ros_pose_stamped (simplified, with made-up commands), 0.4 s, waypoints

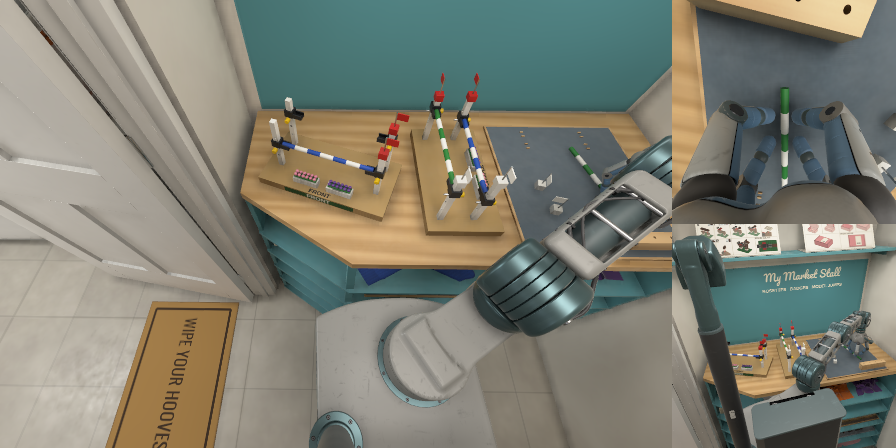R 423 -607 40, 1 -1 -100, 60 80 0, 41, tips 0 -29 158, 27 0 157, 0 31 158, -30 0 158. Base. Camera 6 159 673, 50 -3 -87, -5 -100 0
pose: {position: {x: 0.4234, y: -0.6066, z: 0.0403}, orientation: {x: 0.317, y: 0.948, z: -0.003, w: 0.004}}
gripper: {position: 0.0410}
thumb: {thumb_x: 0.0000, thumb_y: -0.0295, thumb_z: 0.1578}
index: {index_x: 0.0274, index_y: 0.0000, index_z: 0.1574}
middle: {middle_x: 0.0000, middle_y: 0.0305, middle_z: 0.1575}
ring: {ring_x: -0.0299, ring_y: 0.0000, ring_z: 0.1577}
base: {forward: 0.0000, left: 0.0000, turn_left: 0.000}

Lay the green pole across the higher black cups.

pose: {position: {x: 0.4240, y: -0.6058, z: 0.0270}, orientation: {x: 0.316, y: 0.949, z: 0.002, w: 0.002}}
gripper: {position: 0.0304}
thumb: {thumb_x: 0.0000, thumb_y: -0.0246, thumb_z: 0.1568}
index: {index_x: 0.0234, index_y: 0.0000, index_z: 0.1574}
middle: {middle_x: 0.0000, middle_y: 0.0261, middle_z: 0.1565}
ring: {ring_x: -0.0254, ring_y: 0.0000, ring_z: 0.1567}
